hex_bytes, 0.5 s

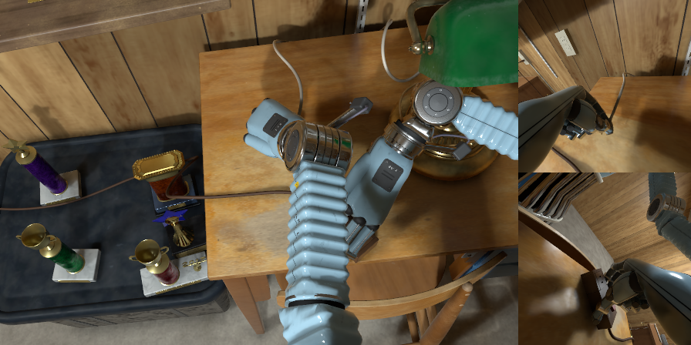R 78 770 291, -38 91 17, -44 -2 -90, 61, tips 16 49 128, 26 127 128, 7 125 128, -9 62 62, -22 61 54. L -5 738 448, 34 93 11, 69 -17 -71, 0, tips 18 -77 126, 17 -101 128, 6 -65 80, -10 -65 57, -22 -62 51. Camera 794, -7 89 45, 100 8 0

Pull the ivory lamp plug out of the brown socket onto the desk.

8068087F48257747F578C8007F77FC8008008007FE7B980180280D8738127F387D7F47EB9207D47EB705FFF800800800800800800800800800800800800800800800
